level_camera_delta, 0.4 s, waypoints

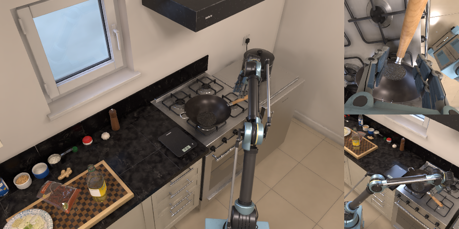R 428 1339 1620, -23 97 -8, 32 0 -95, 60. Camera 1532, -1 69 73, 100 2 0

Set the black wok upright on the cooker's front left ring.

R506464502500500500500
